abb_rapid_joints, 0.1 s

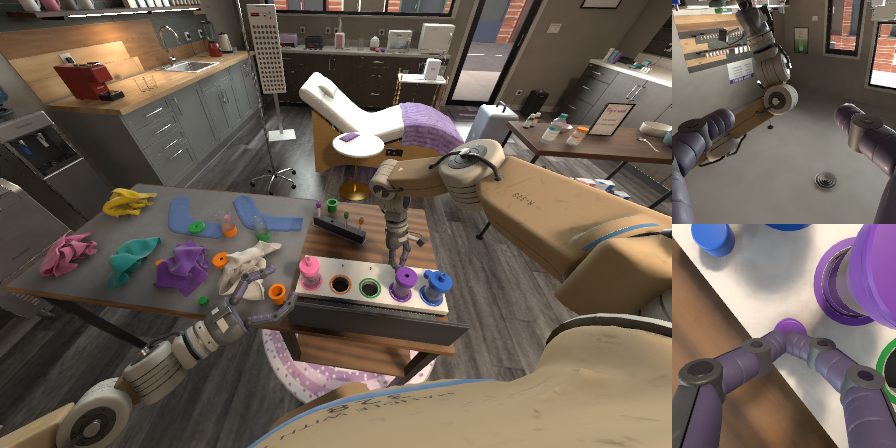R joints 82 22 -124 51 -74 20 9, 377 -359 917, -30 -12 -95, -36 93 -1, 0, tips 0 -5 145, 0 6 146. L joints 39 40 -89 107 14 8 -47, 350 4 1081, 36 -93 0, 93 36 0, 69, tips 0 43 146, 0 -42 147. Torso joints 640. Base. Head -22 46. Camera 79 -10 1513, 65 -27 -71, -38 -93 1
T_ROB_R: MoveAbsJ [81.7,21.7,-124.1,50.5,-74.3,20.3,8.8], vmax, fine, tool0;
T_ROB_R: g_MoveTo 0.0;
T_ROB_R: Set_thumb [0.0,-4.7,145.0];
T_ROB_R: Set_index [0.0,6.0,145.8];
T_ROB_L: MoveAbsJ [39.0,39.8,-88.7,107.4,14.4,7.8,-46.6], vmax, fine, tool0;
T_ROB_L: g_MoveTo 68.7;
T_ROB_L: Set_thumb [0.0,42.8,145.7];
T_ROB_L: Set_index [0.0,-42.5,146.6];
Set_torso [640.1];
Set_base [0.0,0.0,0.0];
Set_head [-22.0,45.9];

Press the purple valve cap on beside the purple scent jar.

T_ROB_R: MoveAbsJ [81.9,21.9,-124.1,50.7,-74.5,20.3,8.7], vmax, fine, tool0;
T_ROB_R: g_MoveTo 0.2;
T_ROB_R: Set_thumb [0.0,8.2,138.0];
T_ROB_R: Set_index [0.0,-14.1,134.7];
T_ROB_L: g_MoveTo 69.2;
T_ROB_L: Set_thumb [0.0,43.1,145.7];
T_ROB_L: Set_index [0.0,-43.1,146.5];
Set_base [-0.2,-0.1,0.0];
